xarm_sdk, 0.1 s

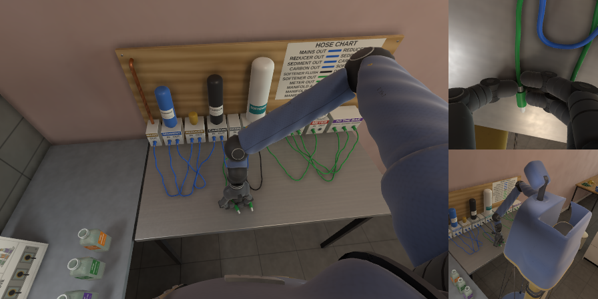R 505 -127 4, -5 -1 -100, 17 -99 0, 6, tips 0 -19 159, 15 5 161, -15 14 160. Base. Head -9 51. Camera 133 -18 889, 62 -10 -78, -16 -99 0
arm.set_servo_cartesian([505.2, -126.8, 3.5, 179.9, 2.7, 9.9])
arm.set_gripper_position(31)
arm.move_thumb(0.0, -18.5, 158.8)
arm.move_index(15.2, 5.1, 160.5)
arm.move_middle(-15.2, 14.1, 160.0)
base.move(0.0, 0.0, 0.0)
head.move(-9.0, 51.0)

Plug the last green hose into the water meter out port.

arm.set_servo_cartesian([504.4, -126.4, 4.3, 179.9, 2.7, 9.9])
arm.set_gripper_position(0)
arm.move_thumb(0.0, -7.5, 153.8)
arm.move_index(15.2, 0.1, 156.5)
arm.move_middle(-15.2, 6.1, 157.0)
base.move(-0.1, 0.0, 0.0)
head.move(-8.9, 51.1)
